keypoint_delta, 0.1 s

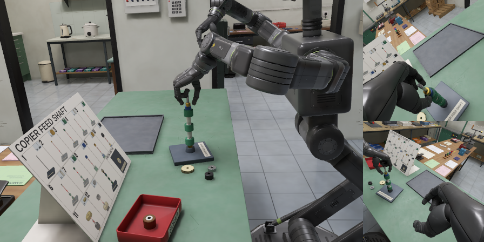R 104 203 1389, 14 91 -40, -95 0 -32, 26, tips 15 18 124, 15 75 125, 6 44 74, -10 40 66, -21 39 59. L 2 334 1072, 4 98 17, 98 0 -21, 14, tips 14 -26 124, 15 -68 126, 6 -43 74, -10 -40 66, -22 -39 59. Base. Camera 540, -2 35 94, 100 6 0

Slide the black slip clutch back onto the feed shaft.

R500500500504500502496500499t500500500i500500500m500500500r500500500l500500500 L497499486504500499496500501t500500500i500500500m500500500r500500499l500500500 B500500500
